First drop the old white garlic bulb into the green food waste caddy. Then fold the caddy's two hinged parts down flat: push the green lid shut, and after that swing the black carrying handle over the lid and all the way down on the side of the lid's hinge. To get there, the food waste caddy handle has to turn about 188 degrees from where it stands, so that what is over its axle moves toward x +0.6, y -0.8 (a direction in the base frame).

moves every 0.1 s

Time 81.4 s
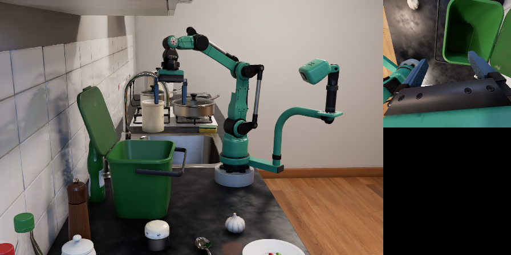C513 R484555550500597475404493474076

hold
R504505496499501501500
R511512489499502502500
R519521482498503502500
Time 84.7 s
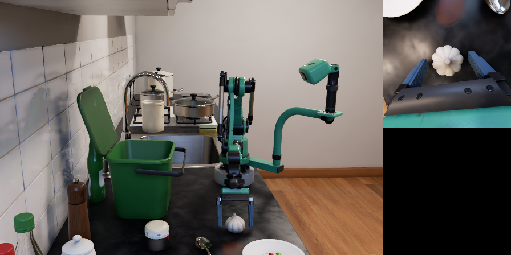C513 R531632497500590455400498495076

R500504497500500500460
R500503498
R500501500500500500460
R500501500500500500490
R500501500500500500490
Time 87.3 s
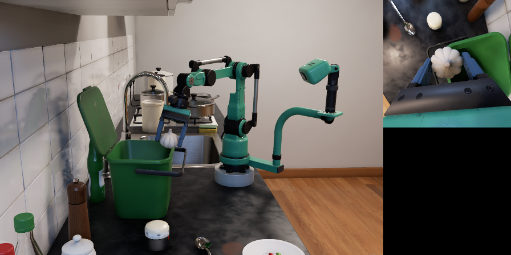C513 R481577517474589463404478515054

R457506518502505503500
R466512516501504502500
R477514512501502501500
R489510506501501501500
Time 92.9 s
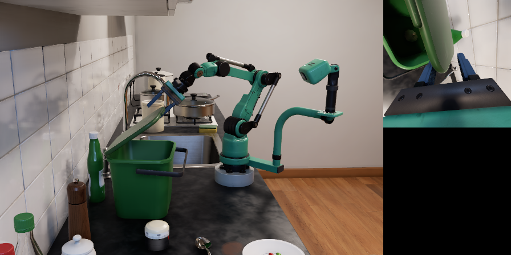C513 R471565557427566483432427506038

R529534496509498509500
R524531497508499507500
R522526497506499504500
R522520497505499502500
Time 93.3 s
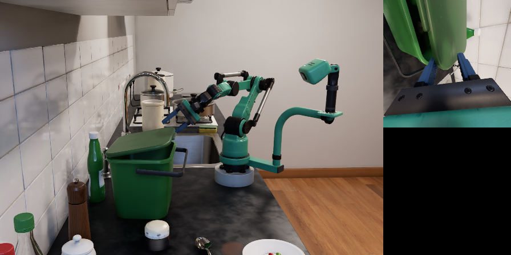C513 R482577555421561488439421496038

R523517496505498502500
R523516494504498503489
R522517492504498503500
R518516492504499502500
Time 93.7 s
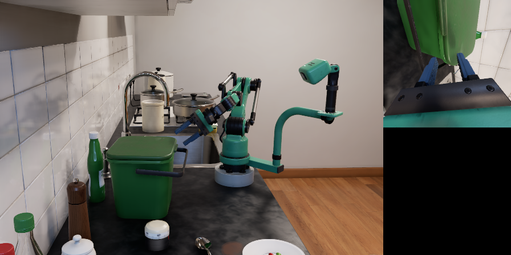C513 R491584553419558490443418489028

R511510495
R504504498
R500501499500500500500
hold
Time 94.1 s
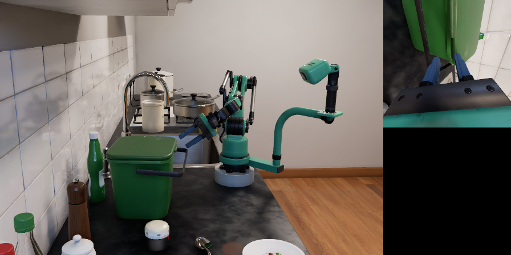C513 R493586552419557490444418489027

R500500500
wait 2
R508508495502499502500
R514516490504498505500
R510520490504498507500
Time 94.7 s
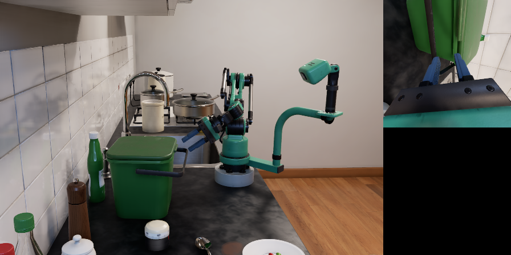C513 R496590550417555491447417485027

R501521493502499507500
R492519496501500508500
R484514498500500508500
R487501499499500505500
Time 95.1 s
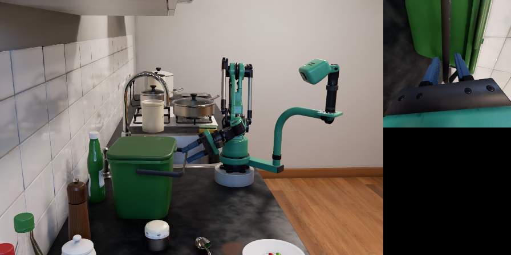C513 R493597547411544491457411483027

R496487500498501500500
R499479500497501495500
R498476500496502492500
R496474501495502490500
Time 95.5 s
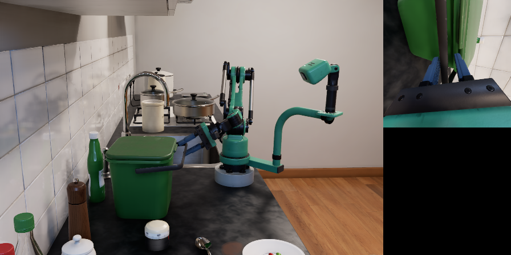C513 R492589547413549491452413488027

R493474501494502487500
R489474502494503484500
R486475502493503483500
R484477503492503483500
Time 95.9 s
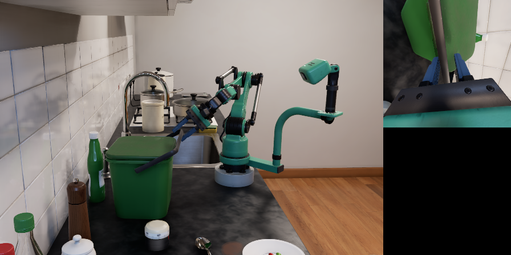C513 R488579548426566489433425498027

R482481503492504483500
R480484504492504483500
R479487504492503483500
R478489504491503483500
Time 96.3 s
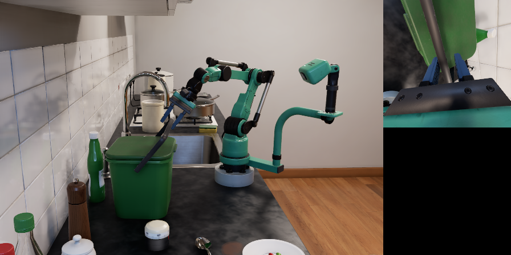C513 R479571550445582484417446510027

R477491505491503483500
R476492506491503483500
R476494506491503484500
R475496506490503483500
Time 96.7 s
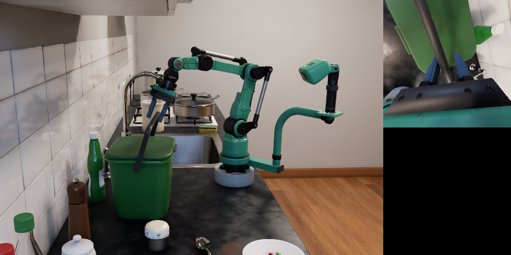C513 R469568552466590474406470520027

R475499505490502483500
R475501505490502484500
R475504506490503484500
R476505506490503484500
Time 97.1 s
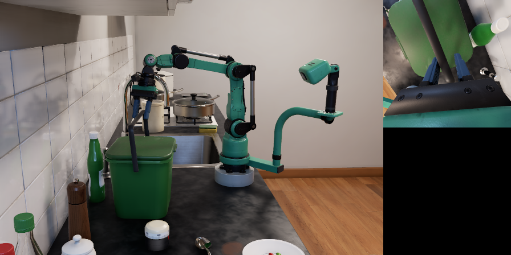C513 R458568555488591461403498526027

R477507506490503484500
R477509507489503484500
R477512507489504484500
R477515506489505485500
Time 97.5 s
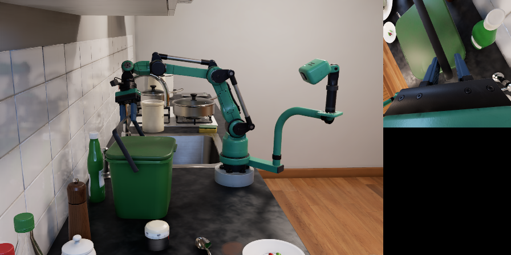C513 R448572557507584447408526528027

R478518505489506486500
R480520505489507487500
R484520504491508490500
R489516503494507494500
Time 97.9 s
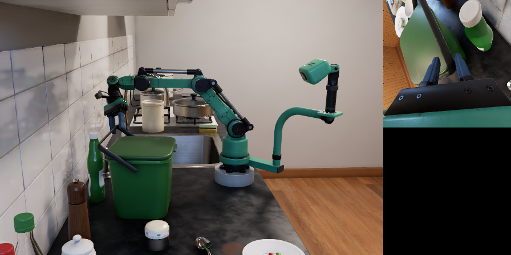C513 R439580559516573433417547531027

R495509502497504497500
hold
hold
R500500500
R499499501500501500529
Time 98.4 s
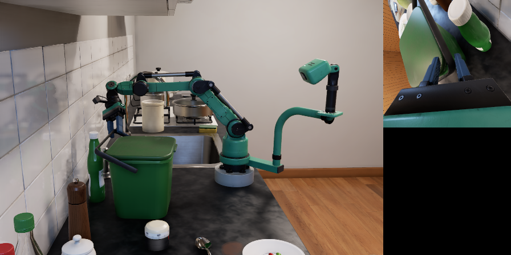C513 R438582560515570431420550533027

R495491504499503502500
R489480507497507505540
R483469507496510508540
R480464507495512509540
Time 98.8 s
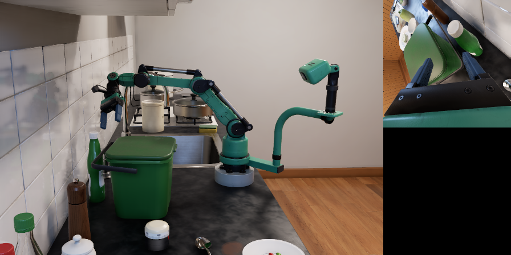C513 R433573562502568427420545540066

R482468505496510508500
R486476503497508506500
R493488501498504504500
R498496501
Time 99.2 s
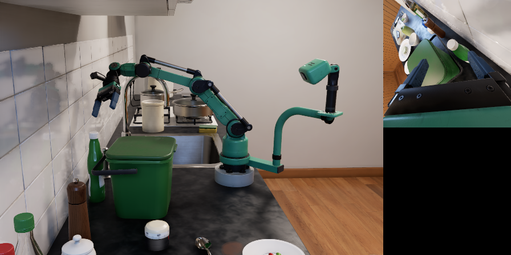C513 R428564564490565424421540545075

hold
R500500500
hold
hold
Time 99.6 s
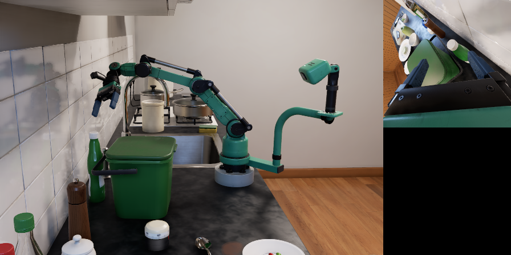C513 R428564564489565424421540545075

hold
hold
hold
hold
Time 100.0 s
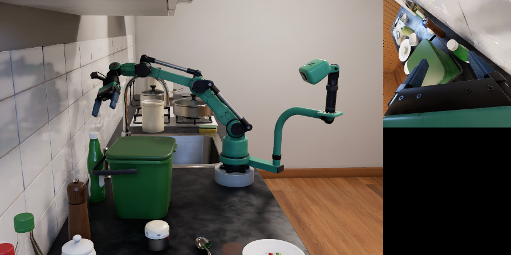C513 R428564564489565424421540545075

done
